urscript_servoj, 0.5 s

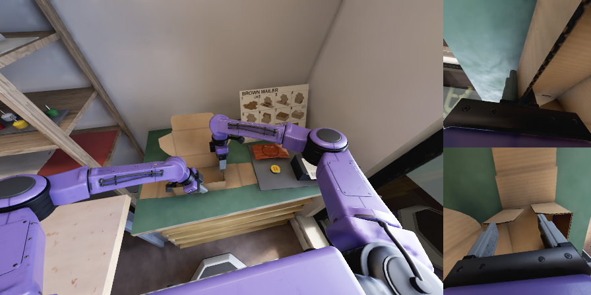R joints 87 27 83 82 -58 -100 -3, 540 -94 96, -5 0 -100, -100 1 5, 75. L joints 90 32 66 104 -71 -51 -13, 440 6 30, -2 -42 -91, 100 -4 -1, 7. Torso joints 832. Base. Head -11 49. Camera 124 -15 666, 65 -13 -75, -20 -98 0
servoj([1.5245, 0.4701, 1.4522, 1.4374, -1.0095, -1.7530, -0.0587]) # right
rq_move(51) # right
servoj([1.5695, 0.5592, 1.1477, 1.8118, -1.2311, -0.8835, -0.2283]) # left
rq_move(236) # left
set_torso([0.832])
set_base([0.000, 0.000, 0.0000])
set_head([-0.1992, 0.8501])

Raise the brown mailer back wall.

servoj([1.5066, 0.5152, 1.4417, 1.5423, -1.0273, -1.7347, -0.0067]) # right
rq_move(53) # right
servoj([1.5746, 0.5544, 1.1454, 1.8018, -1.2409, -0.8765, -0.2010]) # left
rq_move(255) # left
set_torso([0.831])
set_base([0.000, 0.000, -0.0003])
